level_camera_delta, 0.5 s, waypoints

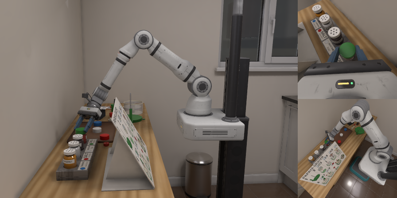R -333 406 1281, -32 66 -68, -90 1 44, 51. Base. Camera 513, 0 19 98, 100 -1 0

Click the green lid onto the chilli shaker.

R500501500501500500513 B500500500
